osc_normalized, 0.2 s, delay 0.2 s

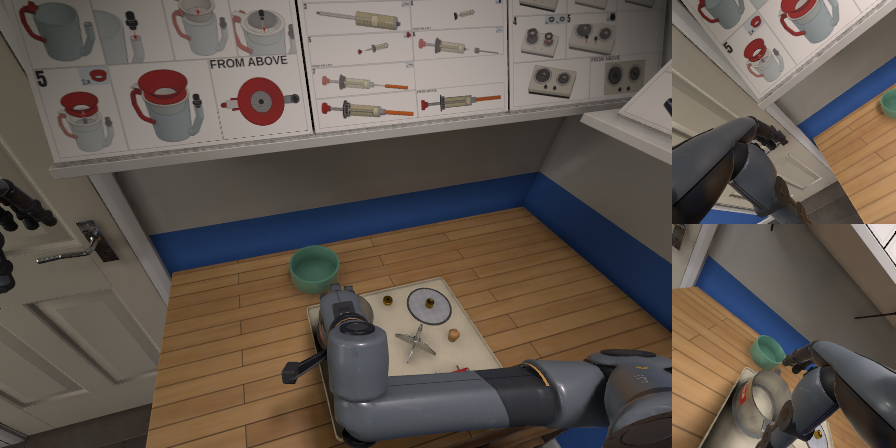R 450 -133 200, 18 -9 -98, 97 -17 20, 96, tips 17 -13 122, 29 106 123, 6 107 125, -18 107 121. L 556 264 448, 0 1 -100, -100 0 0, 96, tips 17 13 122, 29 -106 123, 6 -107 125, -18 -107 121. Base. Camera 149 -28 742, 71 -25 -66, -33 -94 0

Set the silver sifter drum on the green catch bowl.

[-0.054, -0.013, -0.032, 0.032, 0.041, -0.098, -1.00, 0.000, 0.000, 0.000, 0.000, 0.000, 0.000, 0.000, 0.000, 0.000, 0.000, 0.000, 0.000, 0.000, 0.000, 0.000, 0.000, 0.000, 0.000, -1.00, 0.000, 0.000, 0.000, 0.000, 0.000, 0.000, 0.000, 0.000, 0.000, 0.000, 0.000, 0.000, 0.000, 0.000, 0.000]
